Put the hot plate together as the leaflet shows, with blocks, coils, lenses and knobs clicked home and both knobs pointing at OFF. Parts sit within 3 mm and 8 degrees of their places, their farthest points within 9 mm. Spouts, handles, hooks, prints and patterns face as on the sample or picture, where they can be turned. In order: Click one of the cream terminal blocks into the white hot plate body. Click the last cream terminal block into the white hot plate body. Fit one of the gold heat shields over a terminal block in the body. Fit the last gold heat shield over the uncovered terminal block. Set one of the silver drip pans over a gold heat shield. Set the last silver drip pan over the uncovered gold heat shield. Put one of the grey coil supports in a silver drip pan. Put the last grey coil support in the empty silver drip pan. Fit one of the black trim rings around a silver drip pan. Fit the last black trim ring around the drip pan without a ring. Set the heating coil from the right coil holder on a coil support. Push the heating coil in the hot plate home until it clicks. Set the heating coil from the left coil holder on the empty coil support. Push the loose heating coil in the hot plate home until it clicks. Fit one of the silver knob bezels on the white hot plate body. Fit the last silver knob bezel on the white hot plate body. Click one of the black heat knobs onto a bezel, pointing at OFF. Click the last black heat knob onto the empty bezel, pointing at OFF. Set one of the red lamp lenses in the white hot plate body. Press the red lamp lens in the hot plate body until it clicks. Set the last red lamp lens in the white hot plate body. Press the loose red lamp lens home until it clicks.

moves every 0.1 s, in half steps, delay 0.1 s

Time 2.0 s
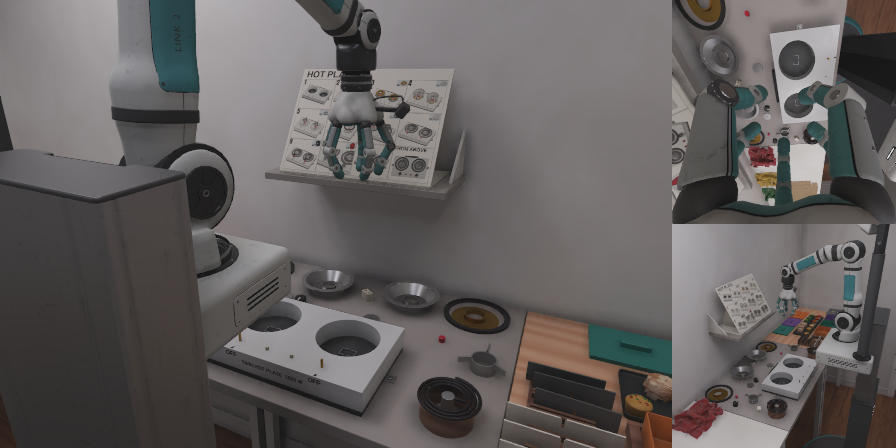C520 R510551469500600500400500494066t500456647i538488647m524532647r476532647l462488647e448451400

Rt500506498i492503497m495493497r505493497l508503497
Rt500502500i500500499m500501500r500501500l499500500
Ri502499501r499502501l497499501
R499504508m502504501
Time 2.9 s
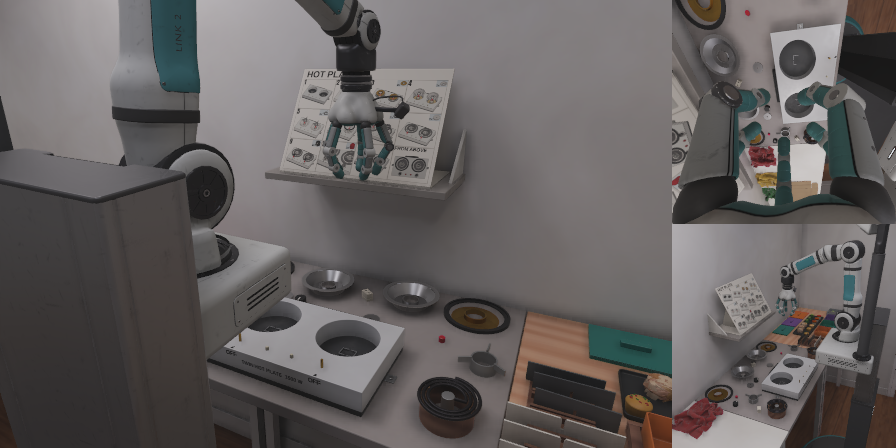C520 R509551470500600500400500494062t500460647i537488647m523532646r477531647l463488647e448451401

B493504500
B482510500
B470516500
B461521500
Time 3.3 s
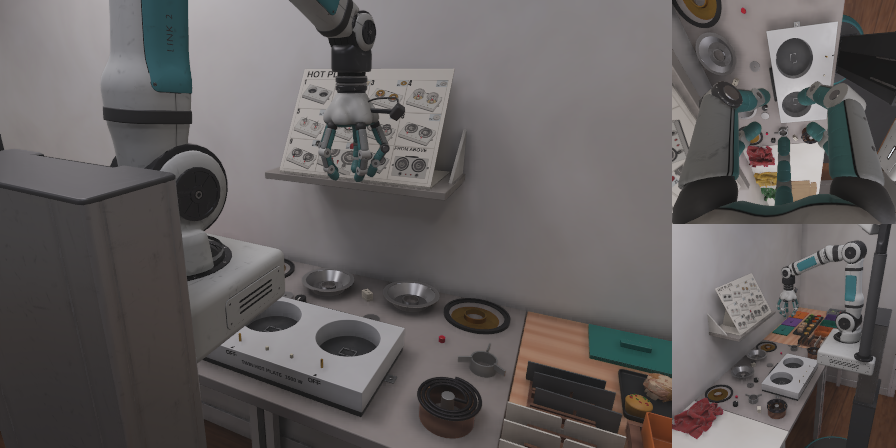C520 R505551467500600500400500494062t500460647i537488647m523532646r477531647l463488647e445451398

B455524500
B452526500
B453526500
B457524499
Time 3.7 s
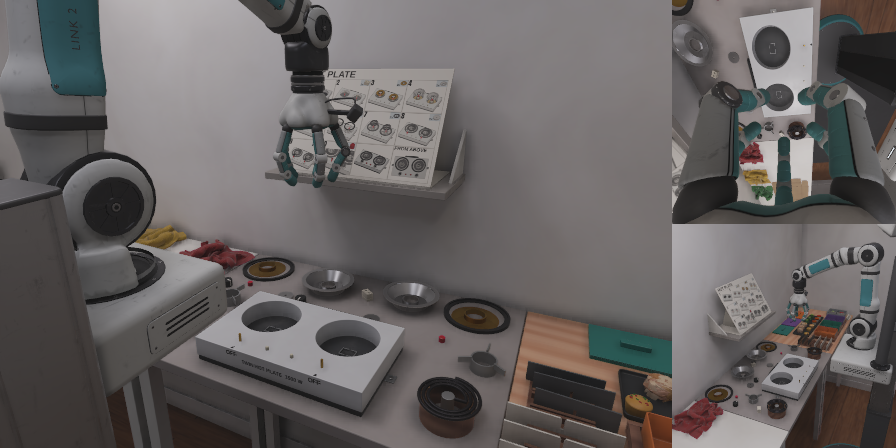C520 R486551454500600500400500494062t500460647i537488647m523532646r477531647l463488647e427451385

B464523497
B473518498
B484511500
hold
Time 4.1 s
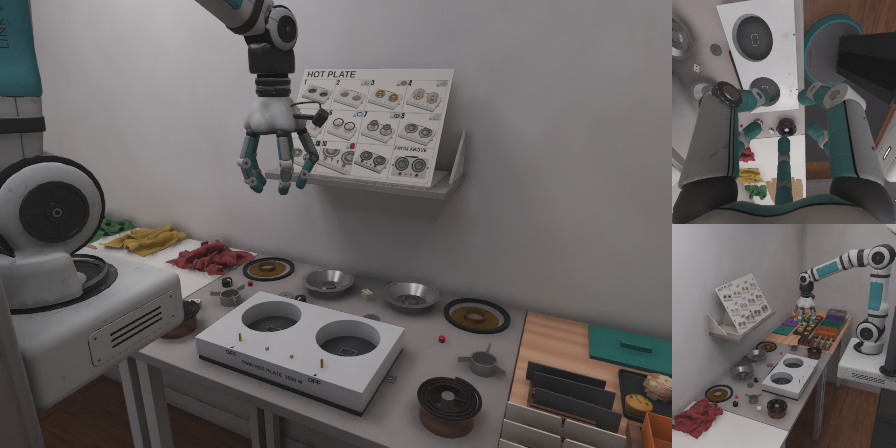C520 R472551445500600500400500494062t500460647i537488647m523532646r477531647l463488647e409451371

hold
hold
hold
hold
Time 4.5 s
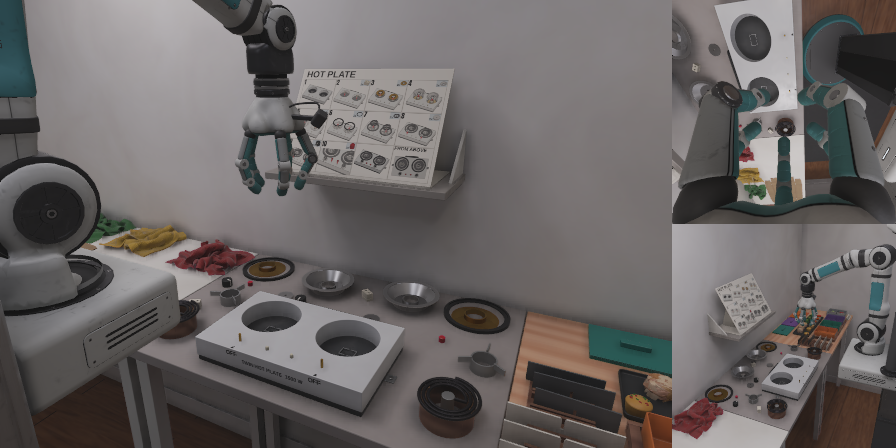C520 R473552445500600500400500494062t500460647i537488647m523532646r477531647l463488647e407451370

hold
hold
hold
R492510505t500502500i499500500m500499500r501499500l502501500
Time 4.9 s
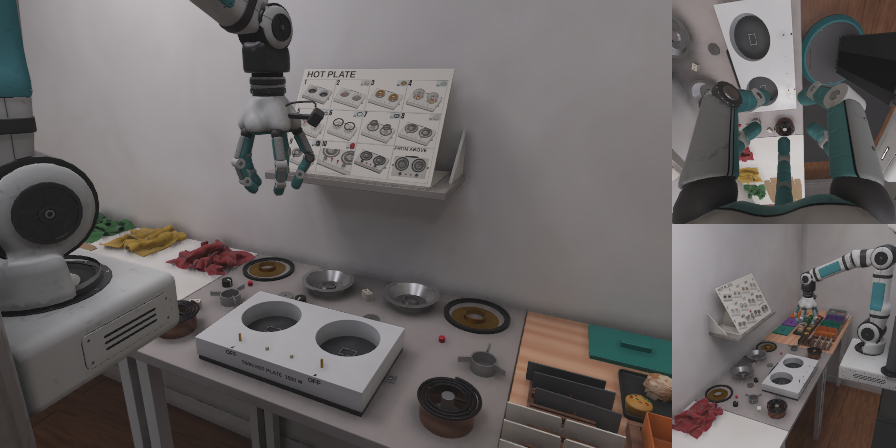C520 R472551444500600500400500494062t500460647i537488647m523532646r477531647l463488647e407451369

R481520512t500505500i496501500m498496500r503496500l505502500
R467536526t500506500i495501500m496494500r503495500l505502500
R455552541t500506500i495502500m497496500r503495500l506502500
R446566555t500506500i495502500m497496500r503495500l506502500
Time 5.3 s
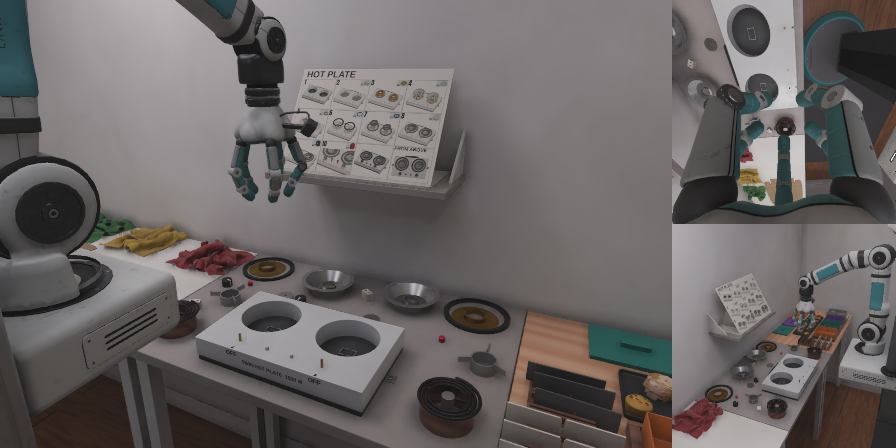C520 R469555447500600500400500494055t500465647i535489647m521529647r479528647l466489647e408451371

R438578564i495502500m497496500
R433582567t500504499i495501499m497496499r504496498l505501498
R430584568500500500500t500501500i498501500m499498500r501499500l501500500
R430582568i499500500
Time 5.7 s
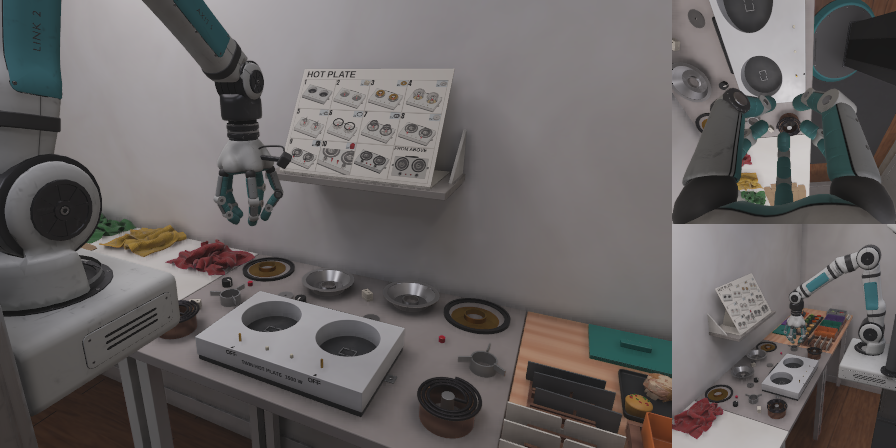C520 R455574462500600499400500494042t500471646i528491646m517524646r483523646l473491646e414452384

R432582569t500499500
R432582569
R431582570500500500500
R431582570
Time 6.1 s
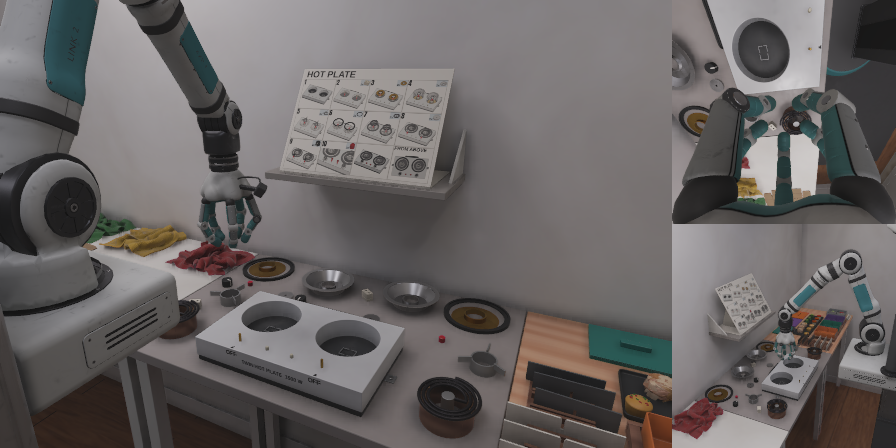C520 R440592478501600498400500494043t500471646i528491646m518524647r483524647l472491647e417458404

R431582570499500502500
R431580570499500502500
R431580570498500499500
R433580571496498499500
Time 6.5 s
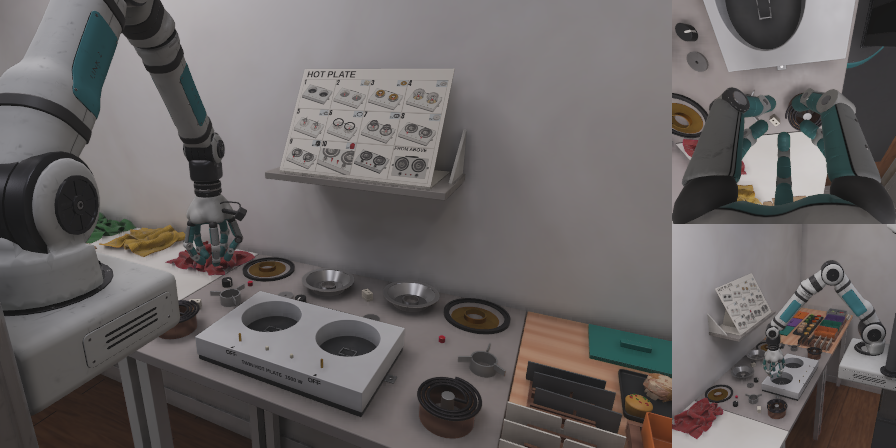C520 R426610493500600496400500493043t500470646i528491646m518524647r483524647l472491647e414470424

R433582571496498500500
R435586566496500500500
R440588559494500500500
R450582548494500500500
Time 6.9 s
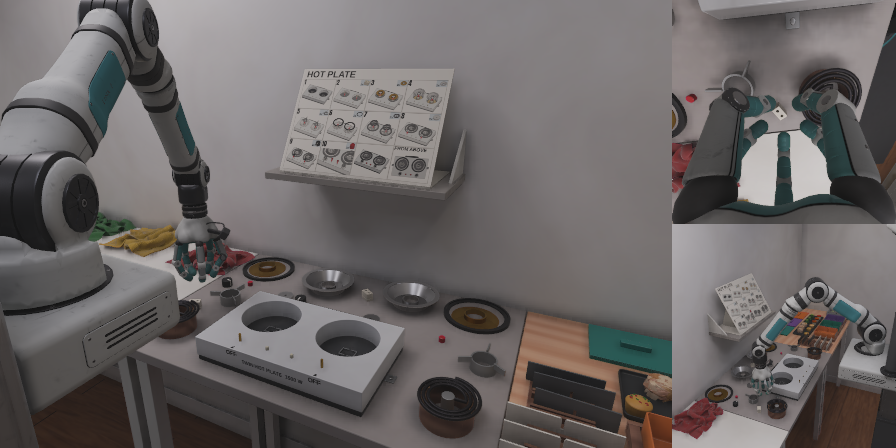C520 R411628508501600492400500492043t500470646i528491646m518524647r483524647l472491647e408488442

R462570533494500500500
R476550519496502500500
R485532507497502501500
R493516502
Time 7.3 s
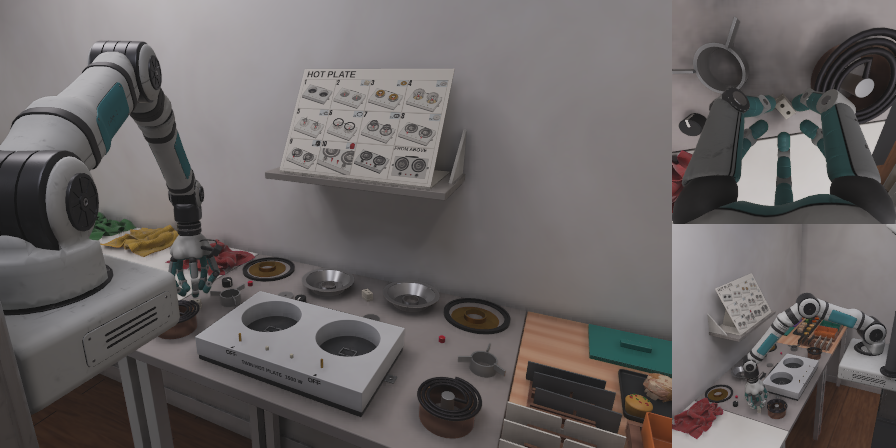C520 R405641514501599487400500493043t500470646i528491646m518524647r483524647l472491647e403505452

hold
hold
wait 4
R495500496
hold
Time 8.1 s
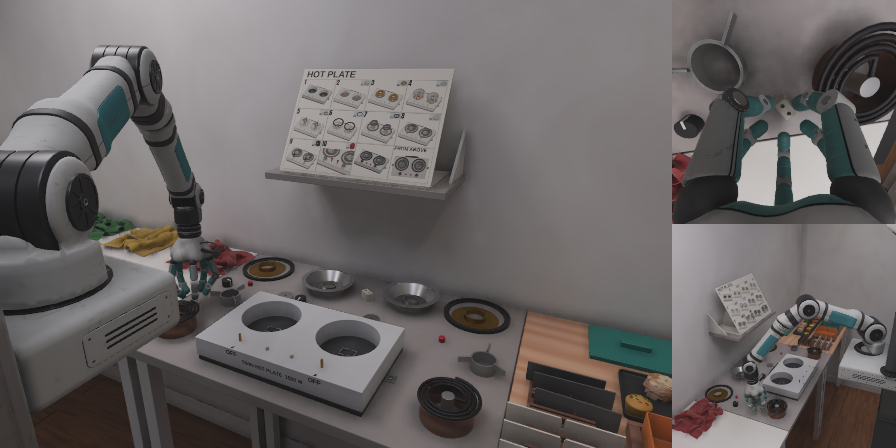C520 R404643515501599486400500493043t500470646i528491646m518524647r483524647l472491647e403507453

hold
R499504497
R499512497500498500500
R497522497500496500500
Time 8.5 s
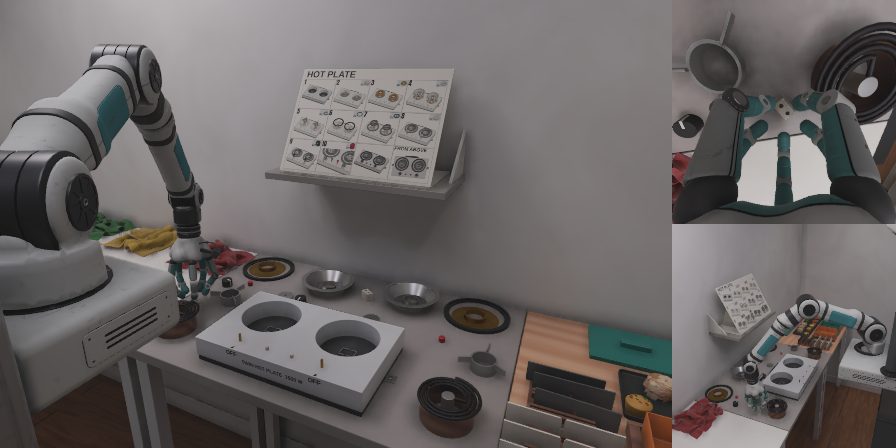C520 R404643514501599487400500493043t500470646i528491646m518524647r483524647l472491647e403506452

R496526499
R498524499
R498518499
R498512499
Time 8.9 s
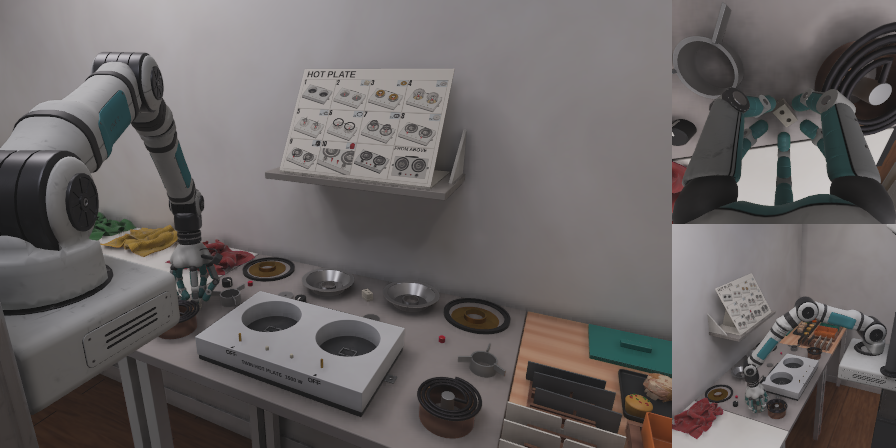C520 R404647514501599486400499491043t500470646i528491646m518524647r483524647l472491647e403510454

R496506499
hold
hold
hold
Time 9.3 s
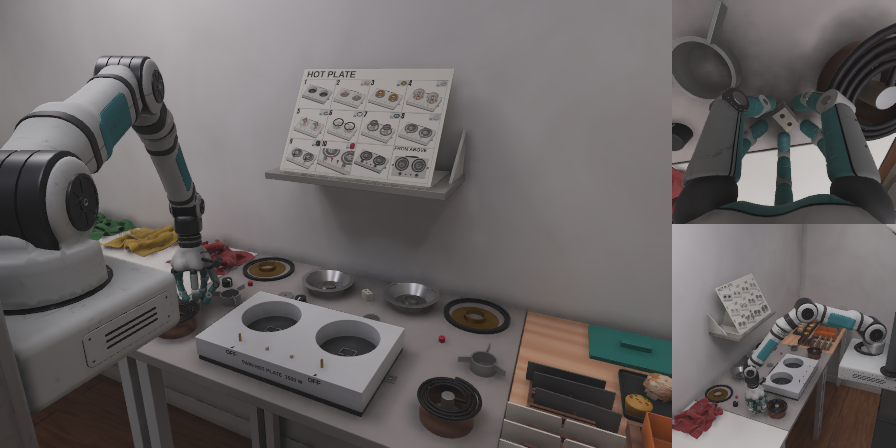C520 R404649514501599487400499491043t500470646i528491646m518524647r483524647l472491647e403511454

Rt500503500i497501500m498498500r503497500l504501500
R498502499t500505500i496502500m497496500r504495500l506502500
Ri496502500m497496500
Rt500505500i495502500m497496500r503495499l506502499
Rt500505500i495501500m497496500r503495499l506502499
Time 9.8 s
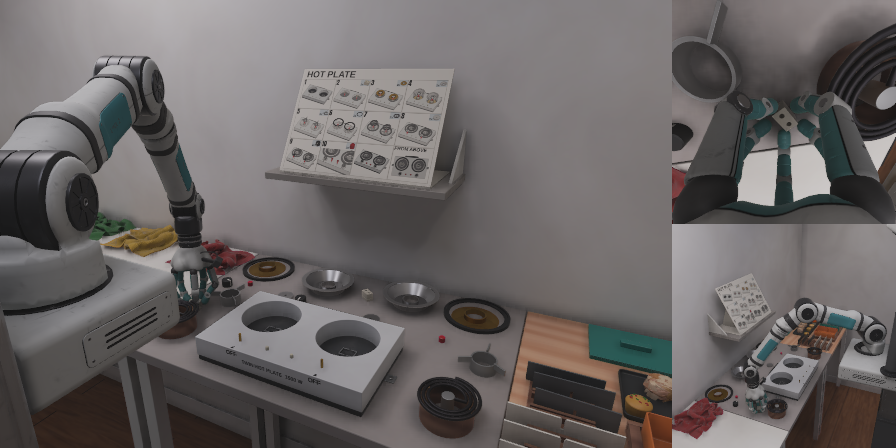C520 R404649514501599487400499491033t500475646i524492647m515520647r486519647l477492647e403511454

Rt500501500i495501500m499500500r503495500l505502500
Rt500499500i495502500r501498500l504502500
Ri495502500m500500499r500500499l505502500
Ri499500500l505501500
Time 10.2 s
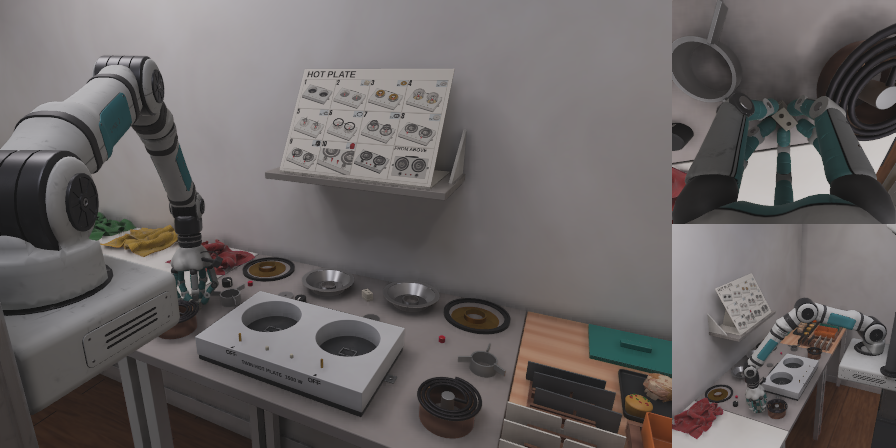C520 R404649514501599487400499491031t500475647i519493647m514520647r488516647l483495647e403511454

Rl505501500
Rl505501500
Rt500505497i492503496m496495497r504495497l506502496
Rt500514493i481507489m489485491r511486491l517505488
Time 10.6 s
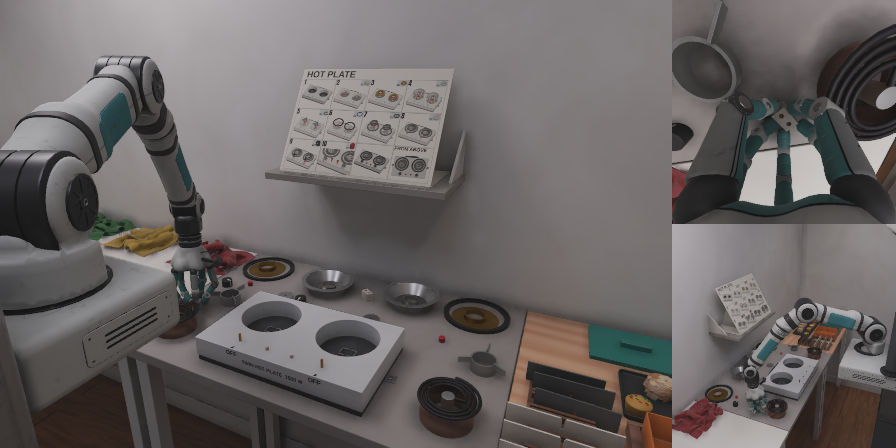C520 R404649514501599487400499491031t500475647i519493647m515520647r487517646l487496647e403511454

Rt500517491i475508485m486480487r514481487l522507484
R498496499r512484488l521505485
R498484499t500514493m487482488r511485489l520504486
R501468498l520503487
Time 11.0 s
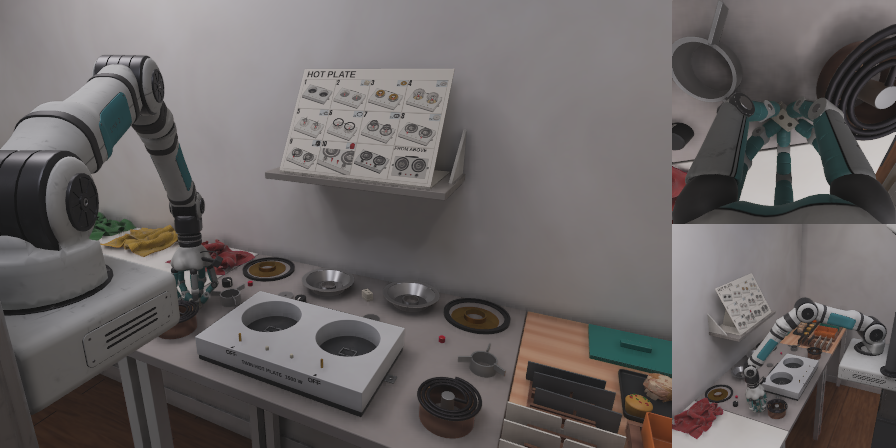C520 R404648514501599487400499491025t500479645i517494646m513518645r490514645l488498645e403511454

R507452494501504498500
R523446485503508497500l520502487
R543448471505514498500
R565454458505520498500
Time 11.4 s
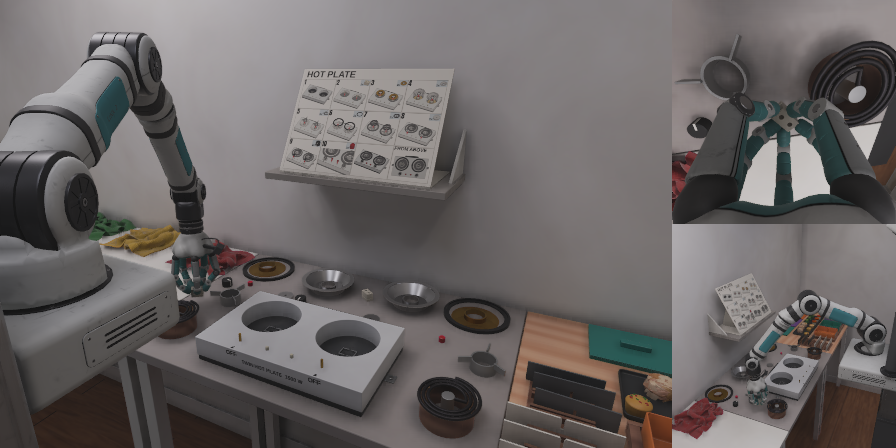C520 R408637512501599489400501496025t500478645i517494646m513518645r490514645l488498645e404502450

R581462447505524498500
R592468440505526498500
R596472437503528497500t500516492i475508484m486481487r512485488l522502486
R596478435503528497500t500517491i473508482m485480486r513484487l523502485
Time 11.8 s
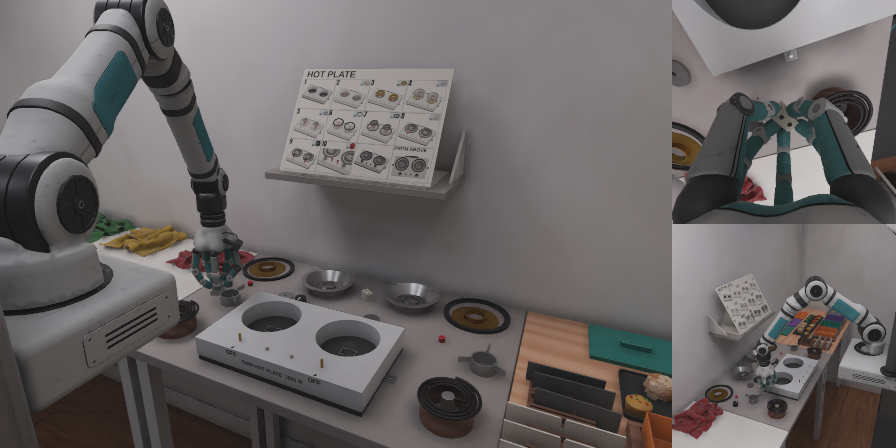C520 R428629500500600493401501515025t500478645i517494646m513518645r490514645l488497645e414488442

R596484435501528496500t500519489i471509479m484478483r515481484l526503482
R593492439500526496500t500520488i470509478m483477482r516480483l527503480
R585500444499524497500t500521488i468510477m483476481r516479482l528503479
R568512455499520497500
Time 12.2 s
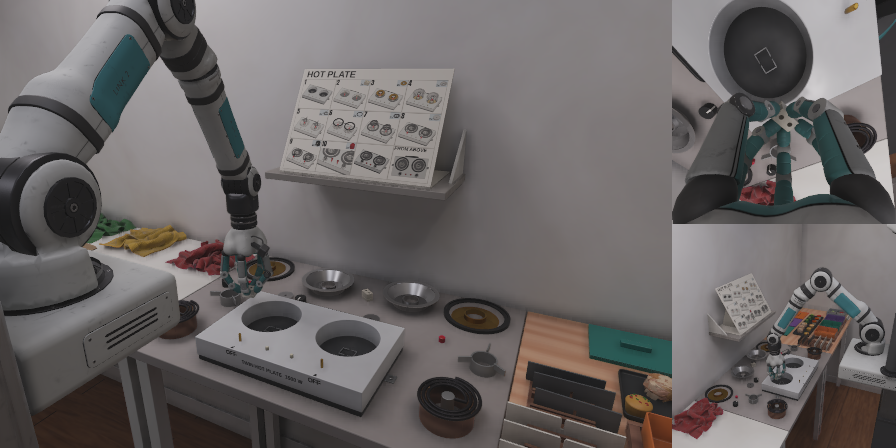C520 R450626486501600494406503535024t500479645i517494646m513517645r490513645l489497645e425480434

R546526468499514497500
R524534481499508497500
R509532493499504497500
R501522498
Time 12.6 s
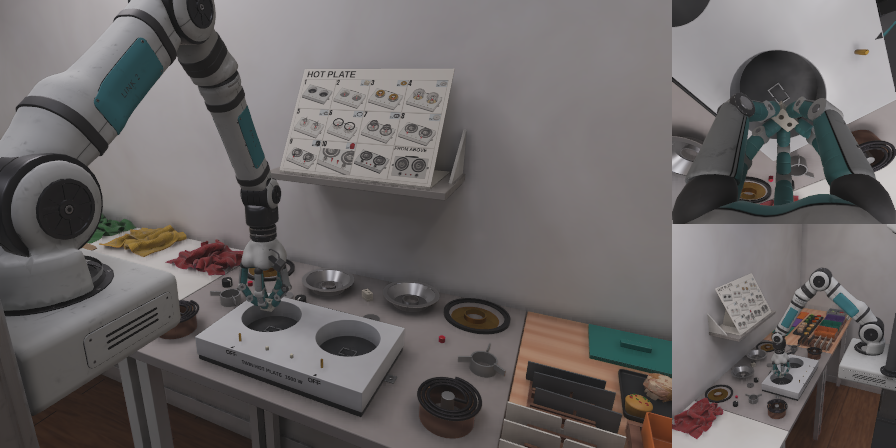C520 R459631480501600493410504544024t500479645i517494646m513517645r490513645l489497645e433482433

Rl528502480
R496502499
hold
hold
